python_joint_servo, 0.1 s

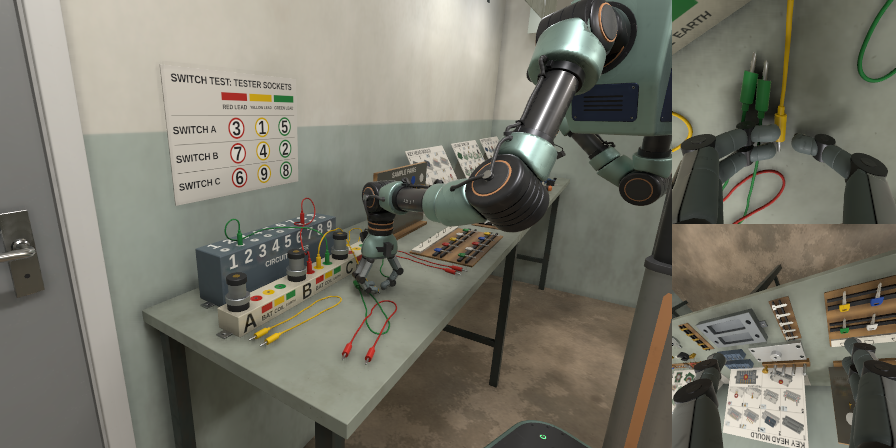R joints -3 11 138 1 -110 -92, 427 -293 223, 42 -15 -89, -5 98 -19, 126, tips 0 -75 146, 12 74 147, -12 74 147. L joints -14 38 100 37 -83 85, 349 421 6, 0 0 -100, -19 -98 0, 12, tips 0 16 130, 12 -11 126, -12 -15 131. Torso joints 822. Base. Camera -305 993 420, 79 -54 -28, -56 -83 1
right.servo_j([-0.052, 0.186, 2.405, 0.012, -1.919, -1.612])
right.gripper.move(0.126)
right.move_thumb(0.000, -0.075, 0.146)
right.move_index(0.012, 0.074, 0.147)
right.move_middle(-0.012, 0.074, 0.147)
left.servo_j([-0.246, 0.665, 1.738, 0.647, -1.454, 1.485])
left.gripper.move(0.012)
left.move_thumb(0.000, 0.016, 0.130)
left.move_index(0.012, -0.011, 0.126)
left.move_middle(-0.012, -0.015, 0.131)
torso.move(0.822)
base.move(0.000, 0.000, 0.000)

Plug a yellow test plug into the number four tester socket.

right.servo_j([-0.048, 0.182, 2.404, 0.008, -1.922, -1.616])
left.servo_j([-0.210, 0.649, 1.696, 0.640, -1.462, 1.456])
left.gripper.move(0.016)
left.move_index(0.012, -0.017, 0.133)
